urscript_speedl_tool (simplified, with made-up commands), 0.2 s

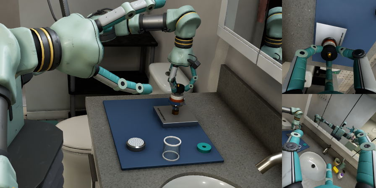R 1 188 598, 76 7 64, 64 1 -77, 142, tips 0 -82 147, 71 41 147, -71 41 147. L 166 539 1212, 0 100 0, -58 0 -82, 37, tips 0 27 146, 23 -13 146, -22 -13 146. Base. Camera 675, 3 43 90, 100 -6 0

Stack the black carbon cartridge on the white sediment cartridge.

right: speedl(in_tool([0.000, 0.000, 0.000, 0.00, 0.00, 0.00]), a=5)
right: rq_move(0)
right: set_thumb([0.000, 0.000, 0.000])
right: set_index([0.000, 0.000, 0.000])
right: set_middle([0.000, 0.000, 0.000])
left: speedl(in_tool([-0.001, -0.001, 0.037, 0.00, 0.00, 0.00]), a=5)
left: rq_move(215)
left: set_thumb([0.000, 0.000, 0.000])
left: set_index([0.000, 0.000, 0.000])
left: set_middle([0.000, 0.000, 0.000])
set_base([0.000, 0.000, 0.00])
